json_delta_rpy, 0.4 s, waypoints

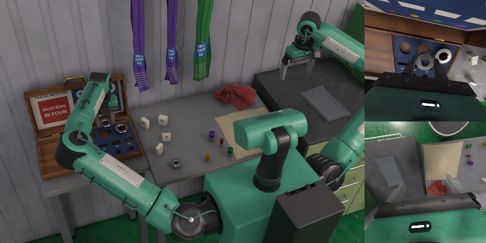R 442 -363 320, 0 0 -100, -1 100 0, 110. L 684 333 86, -1 0 -100, -6 -100 0, 47. Base. Camera -528 555 1282, 65 -30 -70, -40 -92 3

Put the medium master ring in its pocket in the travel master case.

{"right": {"position": {"x": 0.1, "y": -0.5, "z": -0.3}, "rotation": {"roll": 0.3, "pitch": -0.1, "yaw": -0.5}}, "left": {"position": {"x": 5.0, "y": 7.8, "z": -36.0}, "rotation": {"roll": 0.2, "pitch": 0.0, "yaw": -0.2}, "grip": 0.34}, "base": {"forward": 0.0, "left": 0.2, "turn_left": 0.0}}
